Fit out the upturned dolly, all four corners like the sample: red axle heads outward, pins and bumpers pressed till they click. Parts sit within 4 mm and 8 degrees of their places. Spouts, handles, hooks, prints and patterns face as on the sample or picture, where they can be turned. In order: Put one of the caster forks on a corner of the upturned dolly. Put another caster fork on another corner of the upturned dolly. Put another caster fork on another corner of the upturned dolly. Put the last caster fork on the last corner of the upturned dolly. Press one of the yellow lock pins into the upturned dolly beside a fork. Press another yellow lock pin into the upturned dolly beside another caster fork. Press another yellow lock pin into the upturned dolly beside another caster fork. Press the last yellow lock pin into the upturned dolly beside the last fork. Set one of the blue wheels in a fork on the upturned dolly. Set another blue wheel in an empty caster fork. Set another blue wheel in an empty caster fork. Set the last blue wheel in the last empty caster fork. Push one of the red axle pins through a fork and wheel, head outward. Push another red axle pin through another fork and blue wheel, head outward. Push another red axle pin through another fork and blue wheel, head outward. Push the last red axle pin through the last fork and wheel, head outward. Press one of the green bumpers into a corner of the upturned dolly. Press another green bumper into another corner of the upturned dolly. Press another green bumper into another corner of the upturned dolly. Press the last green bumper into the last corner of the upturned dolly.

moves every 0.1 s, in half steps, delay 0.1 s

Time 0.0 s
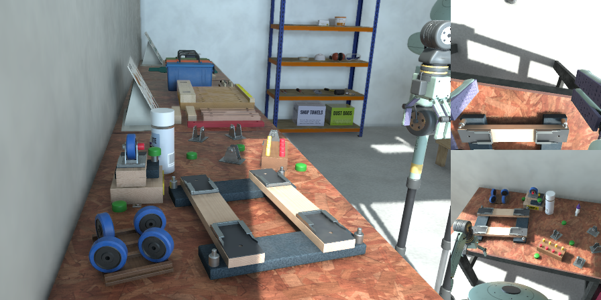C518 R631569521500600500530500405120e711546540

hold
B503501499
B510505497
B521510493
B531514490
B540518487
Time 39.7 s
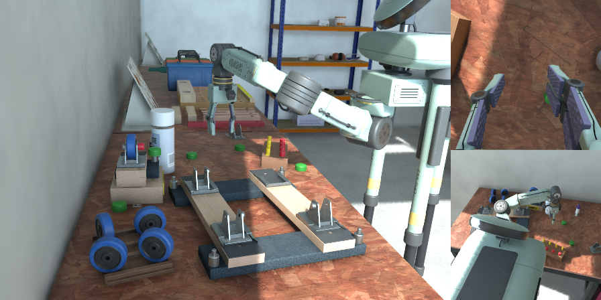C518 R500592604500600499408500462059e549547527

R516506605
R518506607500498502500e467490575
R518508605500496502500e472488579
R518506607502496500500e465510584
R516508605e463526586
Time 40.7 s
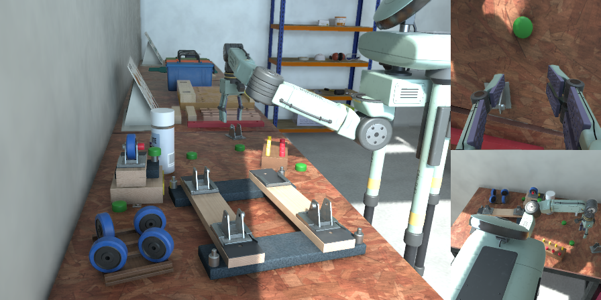C518 R510597663500600499410500456059e531551574

R517514601502496502500e506510595
R513518593e510514586
R509518570502498502500e510510565
R507516548
R502510520
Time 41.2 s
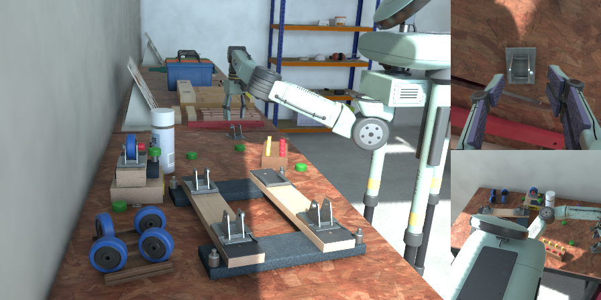C518 R514601687500600499411500454059e533553599

hold
hold
R500498500500500500500
hold
hold
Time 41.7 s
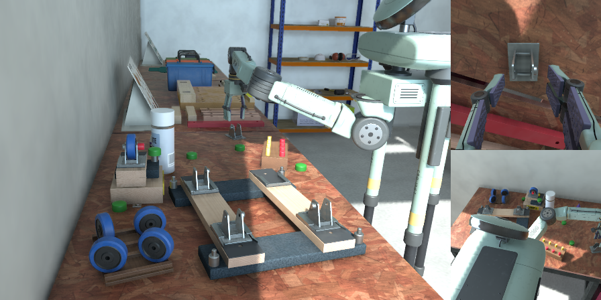C518 R514602688500600500411500454059e534554601

R500516500
R500532500
R500540500
R500540500
R500536500
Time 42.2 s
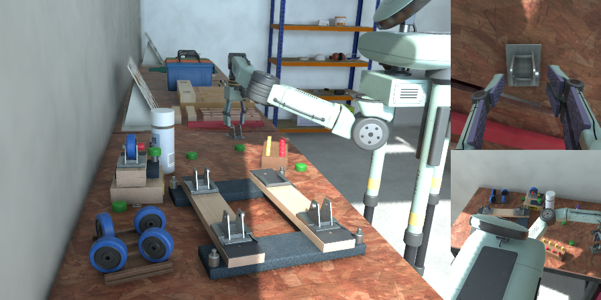C518 R514609689500600500411500454059e533557601

R500530498
R500518498e499500494
R500506500e502494498
Re500500500
R500500500500500500474
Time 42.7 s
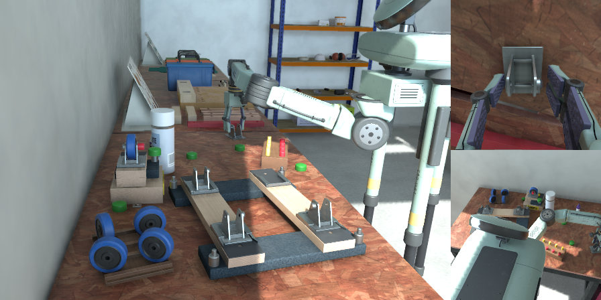C518 R514614688500600500411500454059e532559600

R500500500
hold
hold
hold
hold
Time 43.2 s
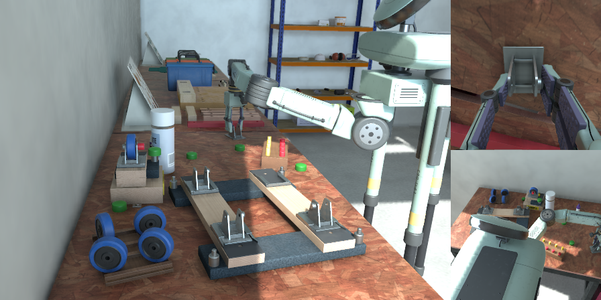C518 R514614688500600500411500454042e532559600

hold
hold
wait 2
R501480496
R503462485
R506460454500502500500e497474454
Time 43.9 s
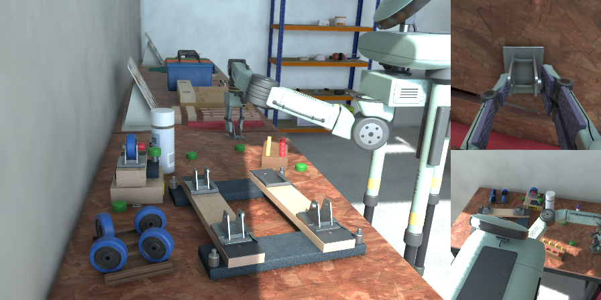C518 R514612688500600500411500454042e532559600

R508468421500504500500e493472418
R510474402e494476401
R511480396500504498500e497484397
R512486400e502490402
R511486398498504498500e508492401
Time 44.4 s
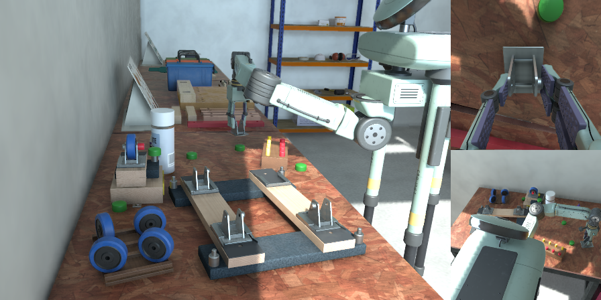C518 R516604667499600501410500456042e531553578

R513486398498504498500e514492402
R513488396498504498500e520494401
R511490398498504498500e525498406
R511490394500504500500e533502402
R511490398500504500500e535506406
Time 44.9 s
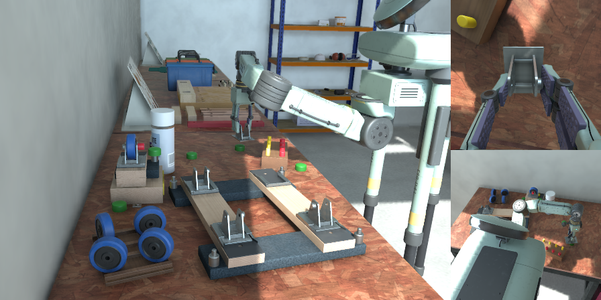C518 R520601639500600500409500460042e535551551

R513490396498504498500e540508409
R513490398498504498500e545510412
R511490398500504498500e551514415
R511490396500504498500e555518416
R511492396498504498500e560520420
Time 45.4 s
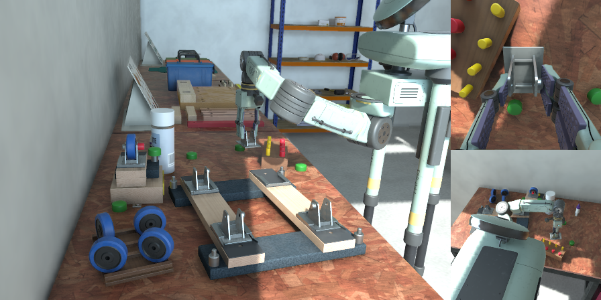C518 R523598611499600501407500463042e547553525

R511492396498504500500e563522425
R513492396500504500500e578506428
R511494396500504498500e589492434
R511496398498504498500e587498443
R512500402e590492450
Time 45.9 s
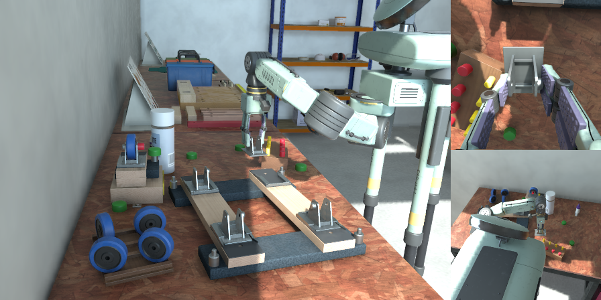C518 R527596580500600501406500467042e572557502

R510502411500502500500e582496460
R507508431500502500500e560510470
R504512458498502500500
R501510482
hold
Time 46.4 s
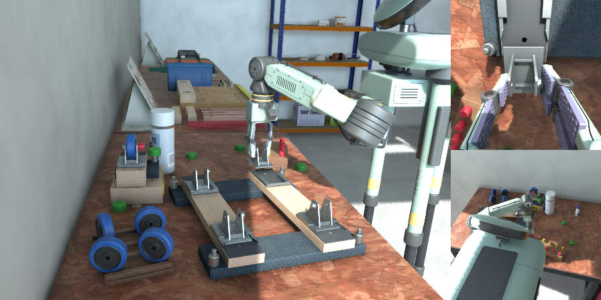C518 R529598562500600500405500469042e586559495

hold
hold
R504508489e520490496
R509518474e541482492
R513514461e548494487
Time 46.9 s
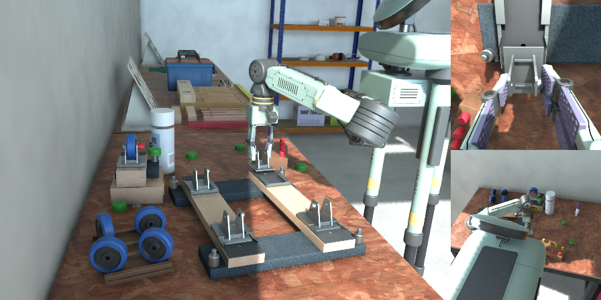C518 R530600560500600500405500469042e588558494

R515506452e548508485
R517502448e548518483
R517500448e546514487
R517500448e553496492
R517500450e557482498
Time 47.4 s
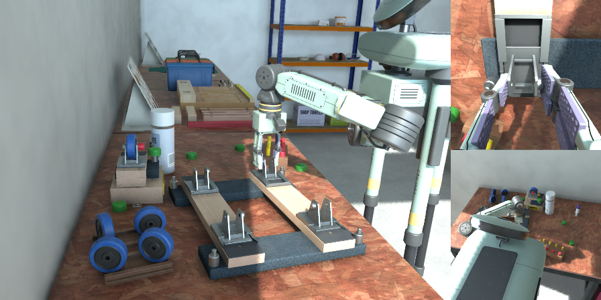C518 R534601547500600500405500469042e601560491

R511500463e539486501
R507500474e524498499
R504502487
hold
hold
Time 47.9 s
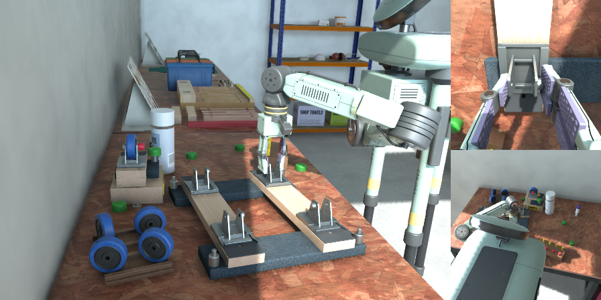C518 R536601539500600500405500469042e610558490

R500500500500500500500
hold
hold
hold
R500500500500500500510
hold
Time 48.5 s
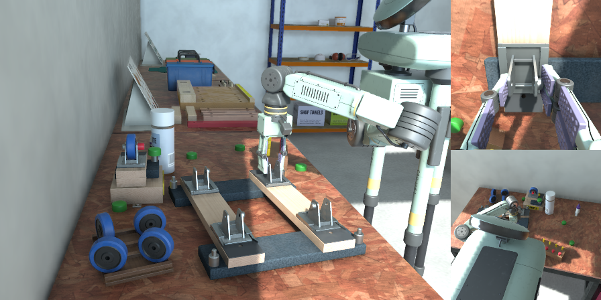C518 R536601539500600500405500469042e610558490

hold
hold
R500500500
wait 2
R502482500
R502462502500498500473
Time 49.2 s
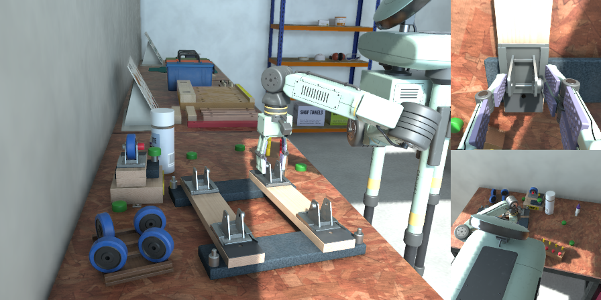C518 R536601539500600500405500469052e610558490

R501448518
R501446540e479458516
R503464569e467454520
R504490587500502500500e455462523
R506504595e448466526
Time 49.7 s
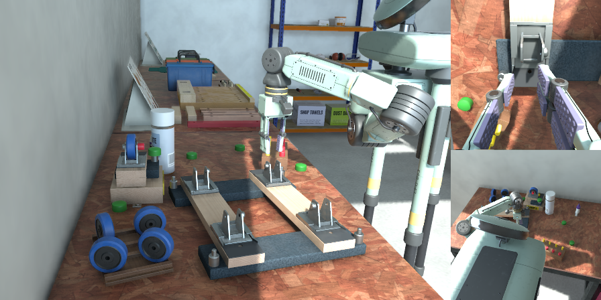C518 R537590553500600500405500469025e603547495

R504506597e433486521
R504508597e419500521
R504512595e409510525
R506514597e407508534
R505514593e410508539
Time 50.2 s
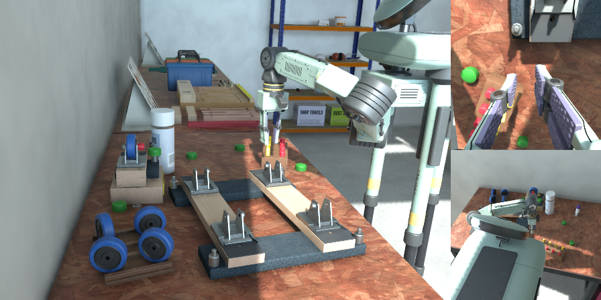C518 R538592577500600500405500469025e586546500

R504518587502502500500e413510545
R505522579e427506544
R503524558e443514533
R502522534e455530519
R501514514e475526507
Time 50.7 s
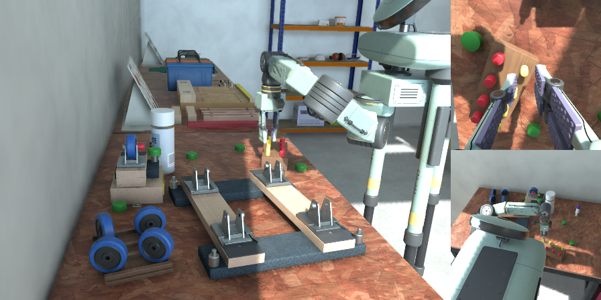C518 R539598598500600500405500470025e565548511

Re492512501
hold
hold
R500516500
R500532500
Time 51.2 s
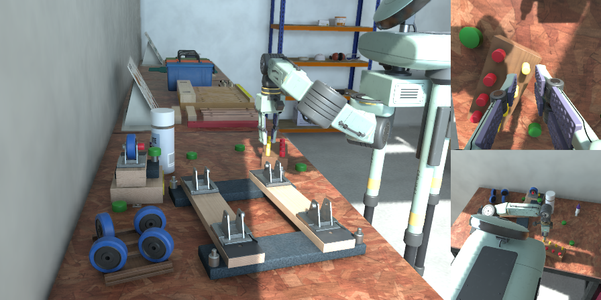C518 R540600599500600500405500470025e561552512

R500536500
R502532500
R502518500
hold
hold
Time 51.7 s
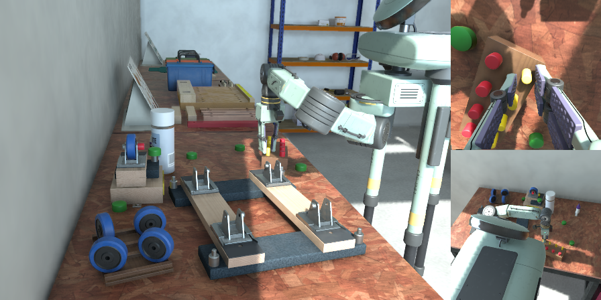C518 R540607599500600500405500470025e560555511

R500500500500500500475
hold
hold
hold
hold
hold
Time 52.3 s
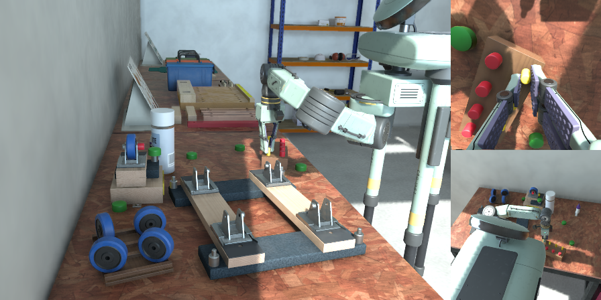C518 R540607599500600500405500470013e560555511

hold
hold
R500480500
R500458500e507478505
R500436498e511468506
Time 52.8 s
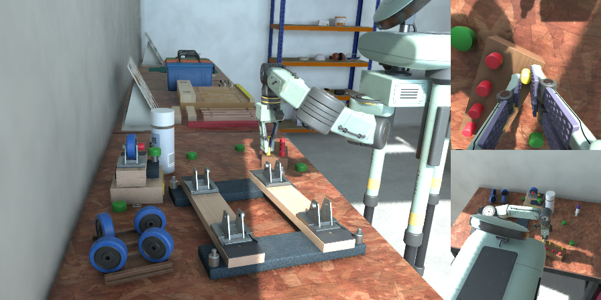C518 R540605599500600500405500470012e560554511

R498428488
R492438457
R487454421
R486470403e559524448
R485476397e576508451
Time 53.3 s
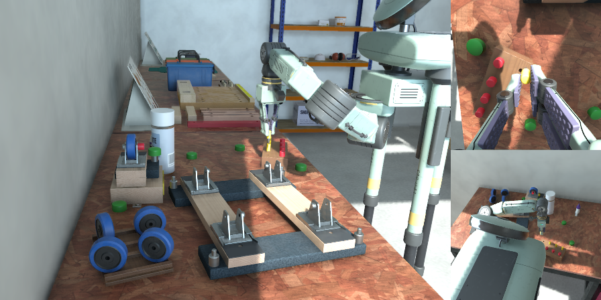C518 R538589590500600501405500470012e567552507

R484482395498498500500e588494457
R484484395e595482466
R485492397e578496473
R486506405e569502477
R490542437e554504484
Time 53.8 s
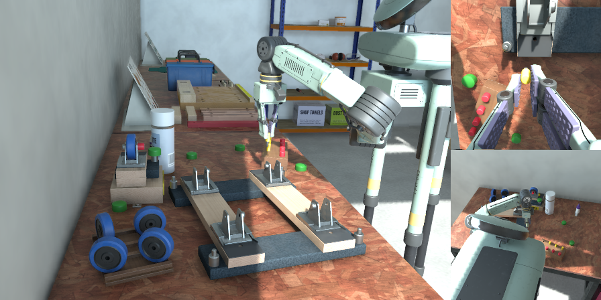C518 R534584561500600501405500469012e590552496

R497572472e530518486
R499570494e508528488
R500548500e502522491
R500524502
hold
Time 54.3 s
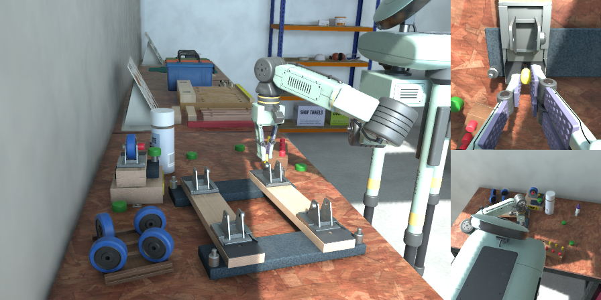C518 R533598553500600500405500469012e597557492

R500500500
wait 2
R500508502
R500514502
R500518502
R502520500
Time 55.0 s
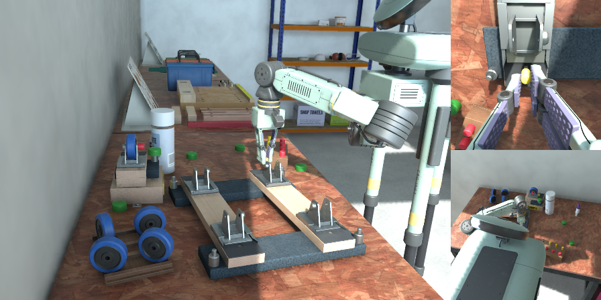C518 R533600553500600500405500469012e597558492

R500522500
R500524500
R500526500
R500524500e500506500
R500520500
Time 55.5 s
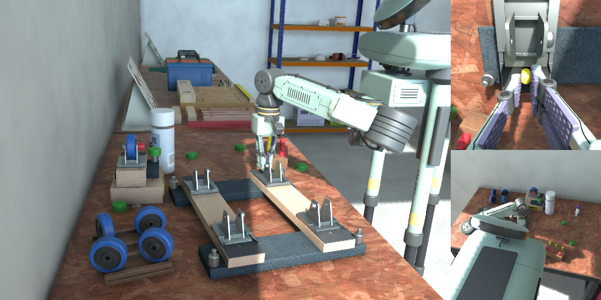C518 R533606553500600500405500469012e597561491

hold
hold
R500508500
R500500500500500498510
R502498500500500500507
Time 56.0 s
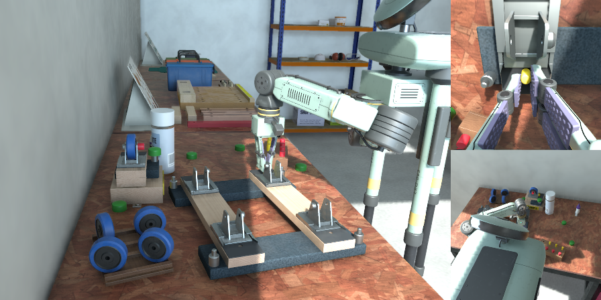C518 R533606553500600500405500469012e597561491

hold
R500498500
hold
hold
hold
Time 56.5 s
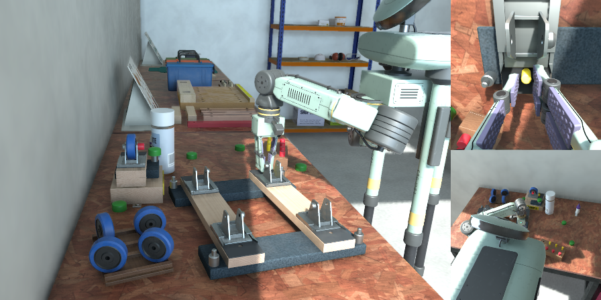C518 R533606553500600500405500469019e598561491

R500480500
R500458502500500500506
R501434506e496464513
R501424518e491454518
R507446550e474454523
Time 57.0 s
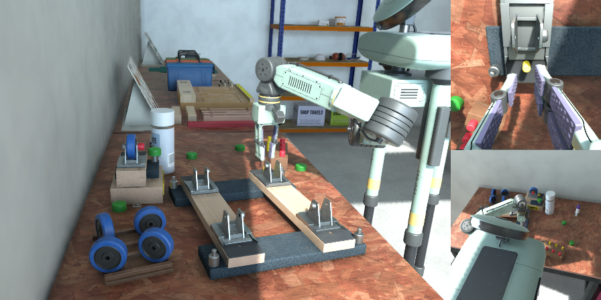C518 R533595554499600500405499469025e597556492

R512476583e457458529
R515498599e445460535
R515506599e440468538
R515508601e422492537
R515510599502502500500e414502543
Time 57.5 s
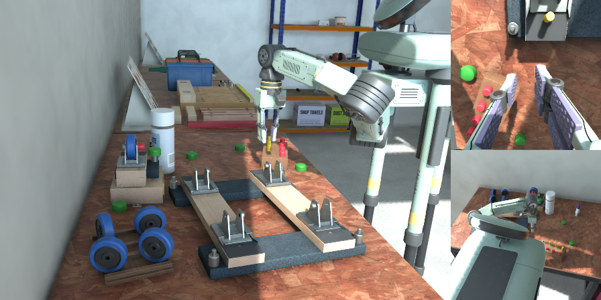C518 R537590577499600499405499469025e585545501

R513514599e406510550
R514516595e411508557
R513520591e413516559
R512522585e426510561
R507524560e453504543
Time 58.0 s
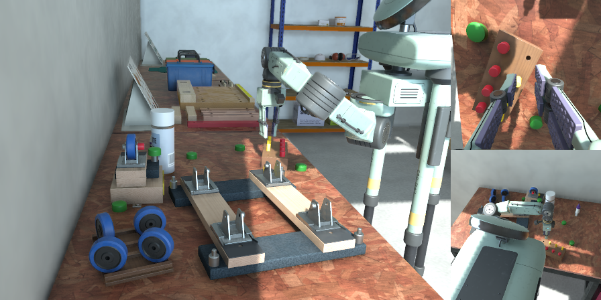C518 R541595606500600500405500470025e557547518

R504522534e468516524
R503514514e480520512
hold
R500500500500500500500
hold
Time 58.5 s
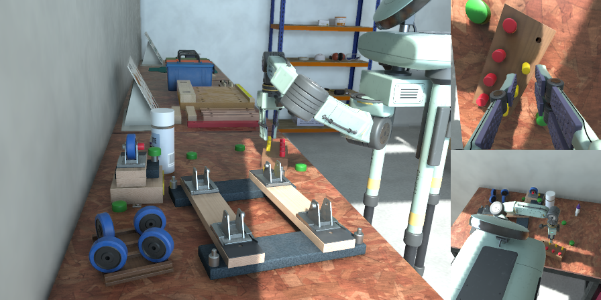C518 R541598611500600500405500470025e552549522

R500502500
R500516500
R500532500
R498536500
R500534500
R500520500
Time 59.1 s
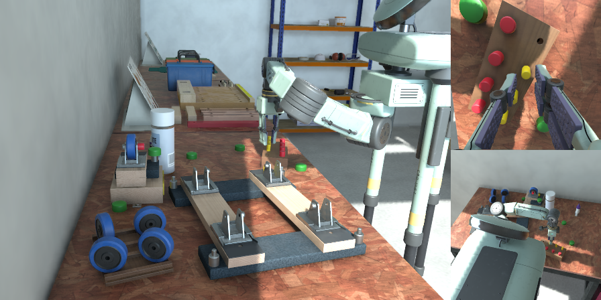C518 R541604611500600500405500470025e551552522

hold
hold
R500498500500500500475
hold
R500500500
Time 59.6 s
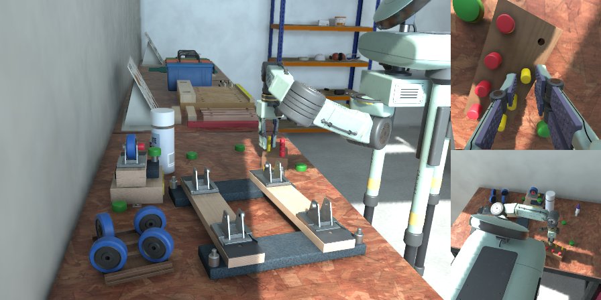C518 R541606611500600500405500470025e551553521

hold
hold
hold
hold
hold
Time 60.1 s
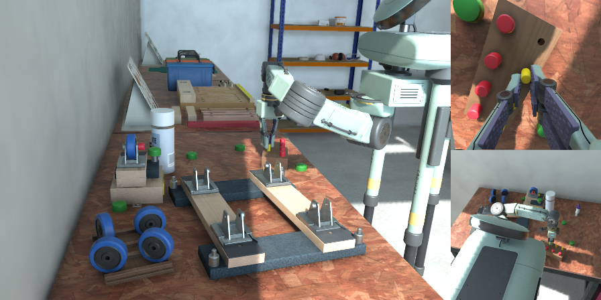C518 R541606611500600500405500470012e551553521

R500480500
R500458500e509480502
R499438496e513472502
R492430491500502500500e514474499
R471442465500504500500
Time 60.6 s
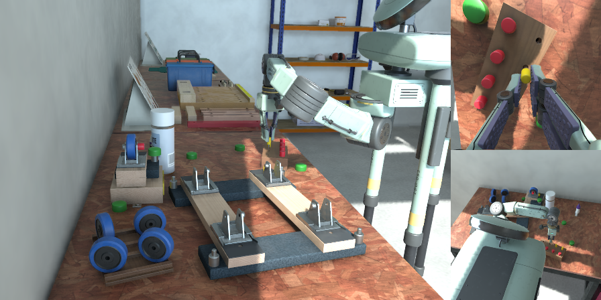C518 R541598611500600500405500470012e552549522

R449462434500506500500
R436476418500508500500
R434484419498508500500e524526463
R436488420498508500500e535502469
R436488418498508500500e542488472
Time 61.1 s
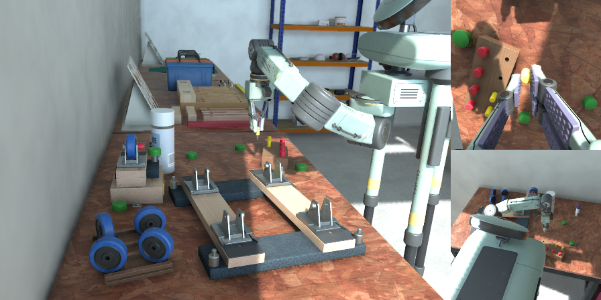C518 R528587594500600501403500476012e559553513

R435490416498508500500e530498476
R433490415498508500500e527494481
R433492417498508500500e526486487
R434492419498508502500e515494493
R434494419498508502500e505506495
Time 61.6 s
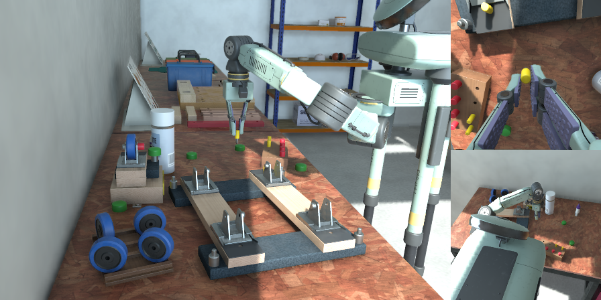C518 R508584569501600500401501484012e568551507

R434496419498508502500e496510499
R433496417498508502500e490510502
R433498417498508500500e487506507
R434504419498508500500
R439516424498508502500
